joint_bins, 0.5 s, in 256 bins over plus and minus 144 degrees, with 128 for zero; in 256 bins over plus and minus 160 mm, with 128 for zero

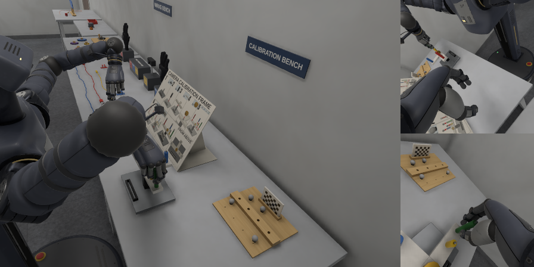R joints 143 30 -122 128 110 -101 154, 381 -205 141, 0 -5 -100, 26 -97 4, 6, tips 15 36 125, 24 58 125, 7 56 126, -10 43 56, -22 42 51. L joints 110 75 -89 101 137 -101 -73, 385 328 171, 0 0 -100, 35 94 0, 46, tips 15 -16 125, 24 -77 125, 6 -77 125, -10 -41 66, -21 -39 60. Torso joints 541. Base. Camera 191 -737 683, 44 70 -55, 87 -49 8

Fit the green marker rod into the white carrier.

128 128 128 128 128 128 128 93 128 113 129 128 142 128 128 144 128 128 127 131 128 127 130 128 128 128 128 128 128 128 122 128 128 128 128 128 128 128 128 128 128 128 128 128 128 128 128 128 128 128
